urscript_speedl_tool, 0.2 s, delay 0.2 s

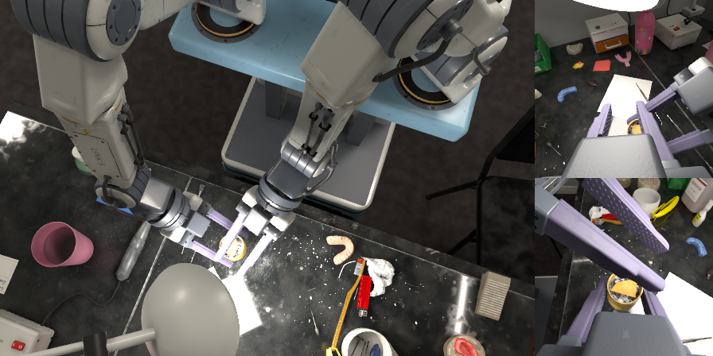R -64 777 82, 62 72 -32, -46 0 -89, 46. L -62 723 51, -49 61 -62, -78 0 63, 35. Camera 877, 0 96 26, 100 0 0

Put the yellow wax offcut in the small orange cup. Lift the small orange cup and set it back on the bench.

speedl(in_tool([-0.120, -0.048, 0.062, -0.22, -0.02, 0.20]), a=5) # right
rq_move(128) # right
speedl(in_tool([0.065, -0.193, 0.004, 0.00, 0.00, 0.00]), a=5) # left
rq_move(62) # left
